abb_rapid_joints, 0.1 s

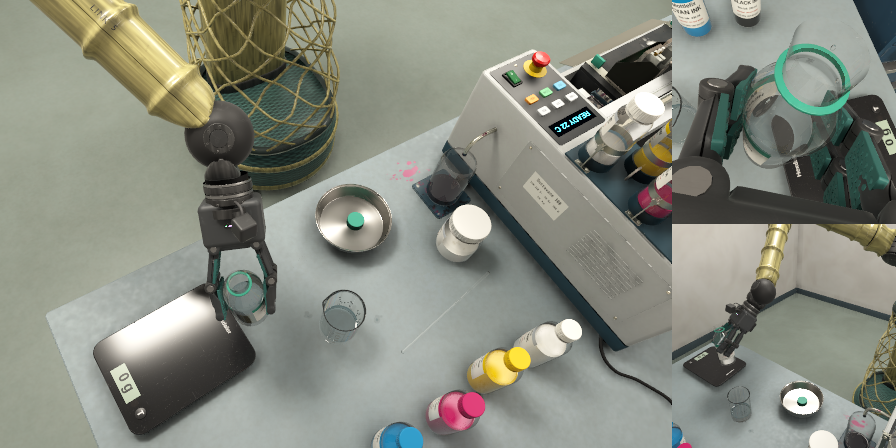R joints 130 53 27 99 -126 -39 -86, 890 -521 183, 68 -24 -69, -42 -90 -10, 55. Torso joints 586. Camera 1110 -607 848, -34 35 -87, 54 83 12
MoveAbsJ [129.7,52.8,26.9,98.8,-126.0,-38.7,-85.7], vmax, fine, tool0;
g_MoveTo 55.3;
Set_torso [585.9];

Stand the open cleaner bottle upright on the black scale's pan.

MoveAbsJ [128.3,55.1,25.2,98.4,-134.0,-40.1,-83.5], vmax, fine, tool0;
g_MoveTo 45.9;
Set_torso [584.3];
